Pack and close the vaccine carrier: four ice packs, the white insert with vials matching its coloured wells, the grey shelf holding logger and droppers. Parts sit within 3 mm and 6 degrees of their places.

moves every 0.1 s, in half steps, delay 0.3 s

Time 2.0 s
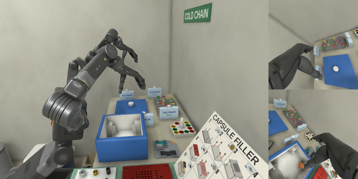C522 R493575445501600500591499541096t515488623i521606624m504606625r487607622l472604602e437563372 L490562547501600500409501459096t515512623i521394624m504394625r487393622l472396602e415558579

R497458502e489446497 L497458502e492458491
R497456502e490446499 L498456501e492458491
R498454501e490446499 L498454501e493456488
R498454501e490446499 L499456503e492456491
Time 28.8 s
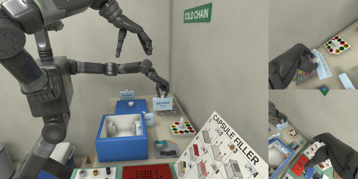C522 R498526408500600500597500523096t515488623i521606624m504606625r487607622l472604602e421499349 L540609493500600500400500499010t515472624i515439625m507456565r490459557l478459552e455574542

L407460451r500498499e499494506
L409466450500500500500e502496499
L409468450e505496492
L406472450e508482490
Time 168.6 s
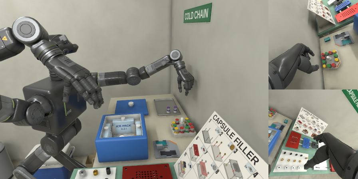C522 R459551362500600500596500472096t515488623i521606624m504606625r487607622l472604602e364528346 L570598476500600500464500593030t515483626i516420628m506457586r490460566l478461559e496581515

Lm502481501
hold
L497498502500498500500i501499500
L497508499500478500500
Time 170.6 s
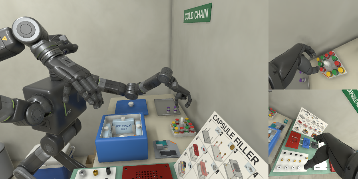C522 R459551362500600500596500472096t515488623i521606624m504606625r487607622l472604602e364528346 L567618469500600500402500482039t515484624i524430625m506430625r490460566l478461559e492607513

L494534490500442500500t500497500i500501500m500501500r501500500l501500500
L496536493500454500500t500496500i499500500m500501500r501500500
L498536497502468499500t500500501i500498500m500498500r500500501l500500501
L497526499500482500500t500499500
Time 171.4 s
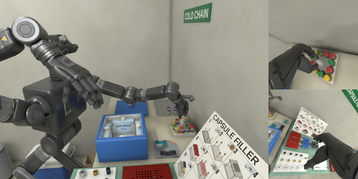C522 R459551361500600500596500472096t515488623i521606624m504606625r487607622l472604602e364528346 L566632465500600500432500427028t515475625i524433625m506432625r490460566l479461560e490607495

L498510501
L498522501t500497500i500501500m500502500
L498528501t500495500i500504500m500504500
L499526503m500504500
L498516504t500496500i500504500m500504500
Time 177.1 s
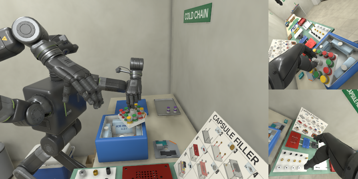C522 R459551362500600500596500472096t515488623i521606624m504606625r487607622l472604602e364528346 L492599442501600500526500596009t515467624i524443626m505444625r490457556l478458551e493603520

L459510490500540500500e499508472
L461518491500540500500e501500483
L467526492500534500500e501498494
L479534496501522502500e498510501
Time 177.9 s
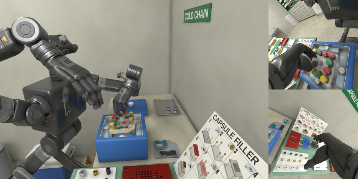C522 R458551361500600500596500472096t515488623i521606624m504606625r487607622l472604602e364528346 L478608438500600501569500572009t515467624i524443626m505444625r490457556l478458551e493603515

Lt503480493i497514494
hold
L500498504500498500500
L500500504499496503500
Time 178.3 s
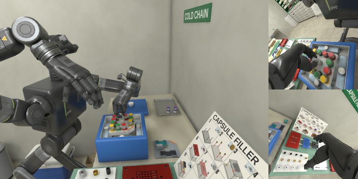C522 R459551361500600500596500472096t515488623i521606624m504606625r487607622l472604602e364528346 L478609438500600500570500571009t515467624i524443626m505444625r490457556l478458551e493605515

L502502503498496504500
L501504502499496506500
L499504503500496504500
L500502504500496504500
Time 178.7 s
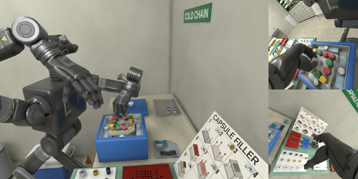C522 R459551361500600500596500472096t515488623i521606624m504606625r487607622l472604602e364528346 L478609438498600500569501573009t515467624i525443625m505444625r490457556l478458551e493605516

L500502504498496504500
L500502504498496504500
L499508503
L499510503
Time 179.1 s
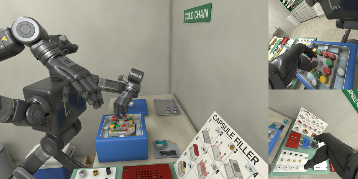C522 R459551361500600500596500472096t515488623i521606624m504606625r487607622l472604602e364528346 L478611438495600499567504575009t515467624i525443625m505444625r490457556l478458551e492607517

L499506503t504480493i496514494m501507497
hold
hold
L498500501501498502500
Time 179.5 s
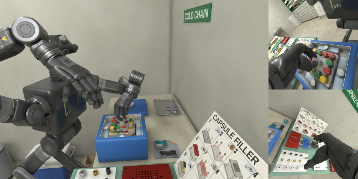C522 R459551361500600500596500472096t515488623i521606624m504606625r487607622l472604602e364528346 L478613438494600499565505575009t515467624i525443625m505444625r490457556l478458551e491609518

L498502501501496502500
L498506501
L499510503
L498516504
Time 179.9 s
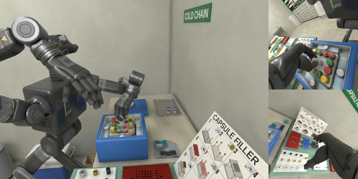C522 R459551361500600500596500472096t515488623i521606624m504606625r487607622l472604602e364528346 L478614438493600499565505576009t516467624i524442626m506444625r490457556l478458551e491609518

L498520504
L499520503
L499516503
hold
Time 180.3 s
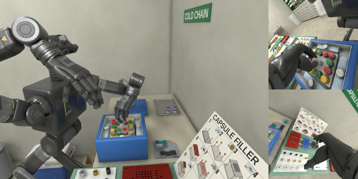C522 R459551361500600500596500472096t515488623i521606624m504606625r487607622l472604602e364528346 L478617438493600499564505577009t516467624i524443626m506444625r490457556l478458551e491611519

L497508507
Li497516493
hold
hold
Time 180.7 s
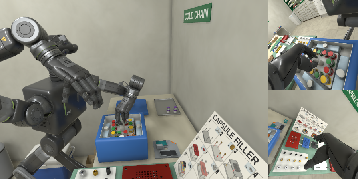C522 R458551361500600500596500472096t515488623i521606624m504606625r487607622l472604602e364528346 L478619437493600499564505577009t516466624i524442626m506443626r490457556l478458551e490612519

L497488507
L497472507
L497458507
L498452504
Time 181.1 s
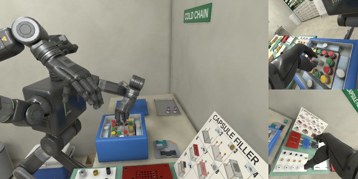C522 R459551361500600500596500472096t515488623i521606624m504606625r487607622l472604602e364528346 L478619437493600499564505577009t516466624i524442625m506443626r490457556l478458551e490612519

L498454501
L500460500
hold
L499494503
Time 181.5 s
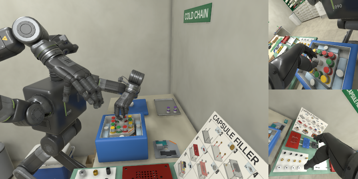C522 R459551362500600500596500472096t515488623i521606624m504606625r487607622l472604602e364528346 L478612438493600499564505577009t516467624i524442625m507444625r490457556l478458551e491609518

L498502504
hold
hold
hold
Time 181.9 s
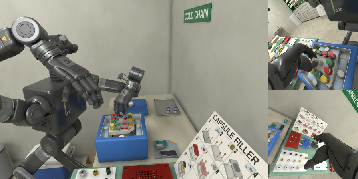C522 R459551361500600500596500472096t515488623i521606624m504606625r487607622l472604602e364528346 L478608438493600499564505577009t516467624i524442625m507444625r490457556l478458551e492606517

L499502503498502501500
L499508503497504499500
L501510502494504499500
L499510503494504499500
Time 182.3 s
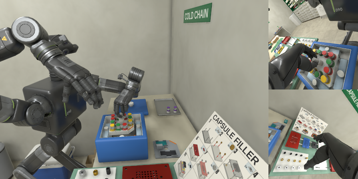C522 R458551361500600500596500472096t515488623i521606624m504606625r487607622l472604602e364528346 L478609438493600499564505576009t516467624i524442625m507444625r490457556l478458551e492606517

L499512503497504499500
L499512503
L498508501
hold
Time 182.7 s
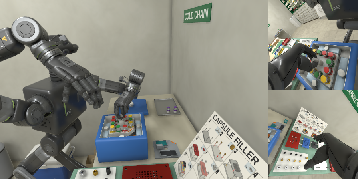C522 R459551361500600500596500472096t515488623i521606624m504606625r487607622l472604602e364528346 L478612438493600496567507574009t516467624i524442625m507444625r490457556l478458551e491609518

hold
hold
L499498503
L499502503
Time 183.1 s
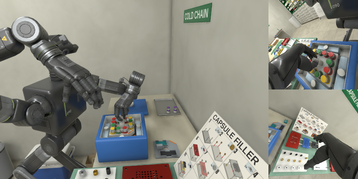C522 R459551361500600500596500472096t515488623i521606624m504606625r487607622l472604602e364528346 L478614438494600496567507574009t516467624i524442625m507444625r490457556l478458551e491610518

L499506503
L499510503
L498514504
L498518504
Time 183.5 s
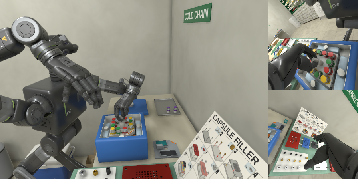C522 R459551361500600500596500472096t515488623i521606624m504606625r487607622l472604602e364528346 L478615438494600496567507574009t516467624i524442625m507444625r490457556l478458551e491610518

L499518503t502481494m499507497
L499514503
L499506503
hold
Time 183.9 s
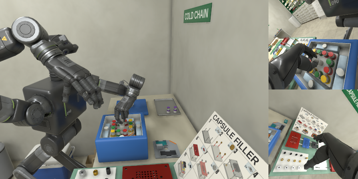C522 R459551361500600500596500472096t515488623i521606624m504606625r487607622l472604602e364528346 L478619438494600496567507574009t516467624i524442625m507444625r490457556l478458551e490613519

hold
hold
L498498501501500497500
L498502501
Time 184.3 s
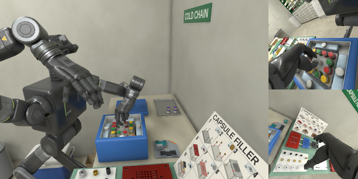C522 R459551361500600500596500472096t515488623i521606624m504606625r487607622l472604602e364528346 L478620438494600496567507574009t516467625i524443625m506444625r490457556l478458551e489614520

L498512501501500497500
L498522501
L499528503
L499530503
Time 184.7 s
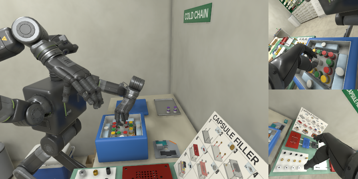C522 R459551361500600500596500472096t515488623i521606624m504606625r487607622l472604602e364528346 L478621438495600497567506574009t516467625i524443625m506444625r490457556l478458551e489614520

L499530503
L499526503
L499518503
L499512503
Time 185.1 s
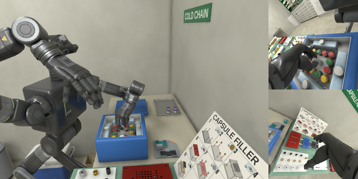C522 R459551361500600500596500472096t515488623i521606624m504606625r487607622l472604602e364528346 L478628438495600497567505574009t516467625i524443625m506444625r490457556l478458551e488617521

L499504503
hold
hold
L499500503t502485495i497511495m500504498
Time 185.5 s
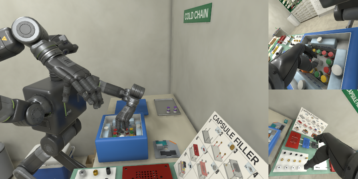C522 R458551361500600500596500472096t515488623i521606624m504606625r487607622l472604602e364528346 L478632438495600497567505574009t516467625i524443625m506444625r490457556l478458551e486620522

Lt501495499i499504499m500502500
Lt500501500i500499500m500499500
Lt500501500i500499500m500499500
Lt500502500i500498500m500498500
Lt500502500i500498500m500497500
Lt500505500i500494500m500492500r500501501l500501501
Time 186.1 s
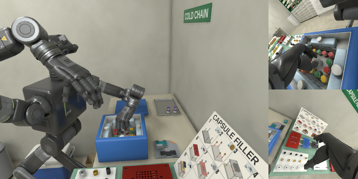C522 R458551361500600500596500472096t515488623i521606624m504606625r487607622l472604602e364528346 L478633438496600497567505574012t516469625i525441626m506443626r490457556l478458551e486620522

Lt500505500i500493500m500489500r500501502l500500503
Lt500503500m500492500r500502506l500501503
Li499497500m500497500r500501504l501502506
Lr500501507l501501503
Lr500501505l500500503
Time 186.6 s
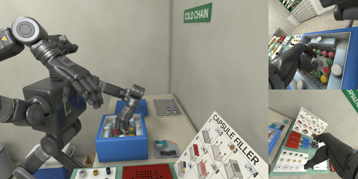C522 R458551362500600500596500472096t515488623i521606624m504606625r487607622l472604602e364528346 L478633438495600497567505574023t515473625i524435626m506435626r490458557l478459552e486620522

Lr500501503l500500502
Lr500500502
Lr500500501
Ll501500501
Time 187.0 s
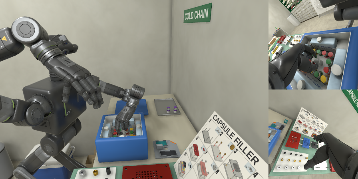C522 R458551362500600500596500472096t515488623i521606624m504606625r487607622l472604602e364528346 L478633438495600497567505574028t515475625i524432626m506432626r490459564l478460557e486620522

hold
L499488503l500501501
L499468503
L499446503
L499430503
L498432501
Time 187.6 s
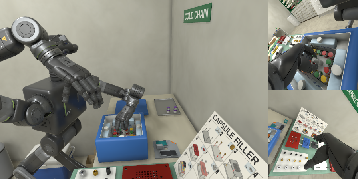C522 R458551362500600500596500472096t515488623i521606624m504606625r487607622l472604602e364528346 L478631438495600497567505574028t515475625i523432626m506432626r490460566l479461559e486620522

L498442501
L499460503
hold
L501496502
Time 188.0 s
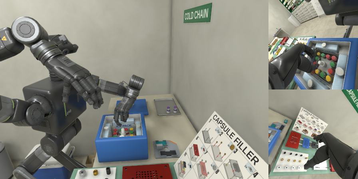C522 R458551362500600500596500472096t515488623i521606624m504606625r487607622l472604602e364528346 L478618438496600497567505574028t515475625i523432626m506432626r490460566l478461560e490613519

hold
hold
B500500501
B498498508
B494496520
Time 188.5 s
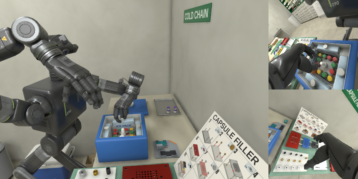C522 R458551362500600500596500472096t515488623i521606624m504606625r487607622l472604602e364528346 L478615438495600497567505574028t515475625i523432626m506432626r490460566l478461560e491611518

B489493535
B485490548
B482487559
B480485567
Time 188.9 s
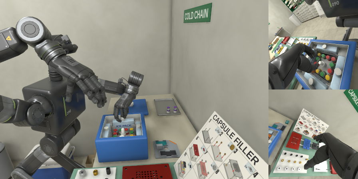C522 R461551364500600500597500476096t515488623i521606624m504606625r487607622l472604602e366528344 L478615441495600497564505577028t515475625i523432626m506432626r490460566l478461560e488611520

B479484571
L500498500 B478484572
B479485570
B481487564
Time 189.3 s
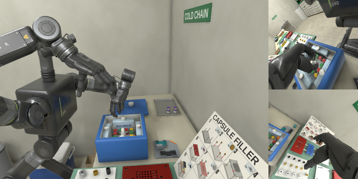C522 R468551375500600500600500494096t515488623i521606624m504606625r487607622l472604602e377528339 L470615454496600496549505587028t515475625i523432626m506432626r490460566l478461560e468611533

B483488556
B486490545
B491493532
B495497518
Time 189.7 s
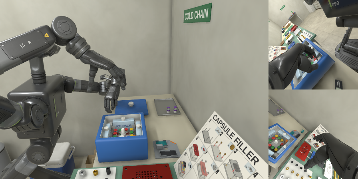C522 R473551389500600500599500515096t515488623i521606624m504606625r487607622l472604602e393528335 L459615467497600495530505595028t515475625i523432626m506432626r490460566l478461560e440611544

hold
hold
hold
hold
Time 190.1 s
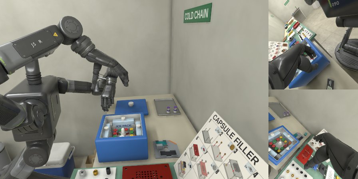C522 R475551395500600500597500523096t515488623i521606624m504606625r487607622l472604602e401528334 L454615471498600495521505598028t515475625i523432626m506432626r490460566l478461560e426611547

hold
hold
hold
hold
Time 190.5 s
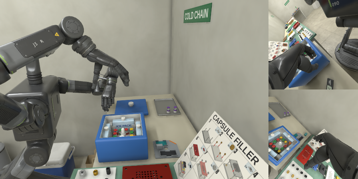C522 R475551395500600500597500523096t515488623i521606624m504606625r487607622l472604602e401528334 L454615471498600495522505597028t515475625i523432626m506432626r490460566l478461560e426611547

L480486517
L460474534
L441462550502500499500
L431454559
L425450562502500499500
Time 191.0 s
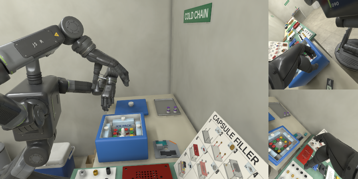C522 R475551395500600500597500523096t515488623i521606624m504606625r487607622l472604602e401528334 L453614472498600495522505597028t515474625i523432626m506432626r490460566l478461560e425610548

L424450563503500501500
L425452565503500501500
L425450565503500501500
L425450565503500501500
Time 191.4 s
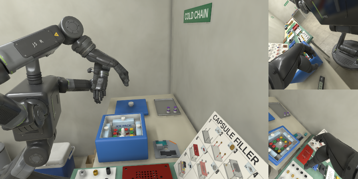C522 R475551395500600500597500523096t515488623i521606624m504606625r487607622l472604602e401528334 L440605484499600496521504598028t515475625i523432626m506432626r490460566l478461560e418607558

L425450562503500501500
L425452562503502501500
L425450562503502501500
L435456554503500501500
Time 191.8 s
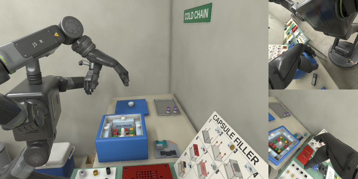C522 R475551395500600500597500523096t515488623i521606624m504606625r487607622l472604602e401528334 L424595497500600498521502598028t515475625i523432626m506432626r490460566l478461560e408601569

L449464543
L472480524
L492492510
hold
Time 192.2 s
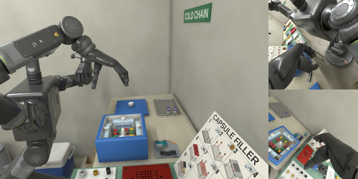C522 R475551395500600500597500523096t515488623i521606624m504606625r487607622l472604602e401528334 L409585509500600500521500598028t515475625i523432626m506432626r490460566l478461560e396595577

hold
hold
hold
hold
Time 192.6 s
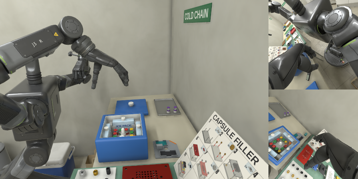C522 R475551395500600500597500523096t515488623i521606624m504606625r487607622l472604602e401528334 L406583513500600500521500598028t515475625i523432626m506432626r490460566l478461560e392594578

L502500499
hold
hold
L500498500
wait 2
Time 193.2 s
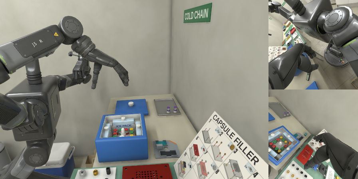C522 R475551395500600500597500523096t515488623i521606624m504606625r487607622l472604602e401528334 L406583512500600500521500598028t515475625i523432626m506432626r490460566l478461560e393594578

hold
Ri501500500r500492501l500499501
Ri502500500m501500500r500462496l502480507
Ri502500500m502500500r502437471l505448498
Rm502500500r502447450l507438471
Rr502475452l505460452
Rr501496473l502487464
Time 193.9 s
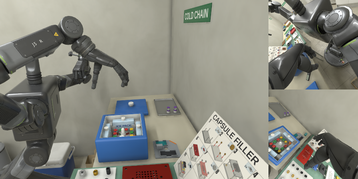C522 R475551395500600500597500523096t515488623i522605624m505606625r487580621l473591608e401528334 L406583512500600500521500598028t515475625i523432626m506432626r490460566l478461560e393594578

Rl500500483
hold
Rr500500499l500501497
R502498492
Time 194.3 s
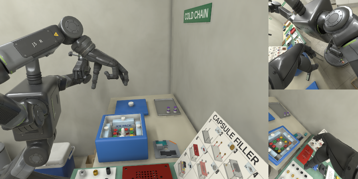C522 R475551395500600500597500523096t515488623i523606624m506606625r490540568l478538564e401528334 L406583512500600500521500598028t515475625i523432626m506432626r490460566l478461560e393594578

R505498481502500499500
R507498465506502499500e489520481
R508500453508502498500e485526476
R510504440510500496500e484536470
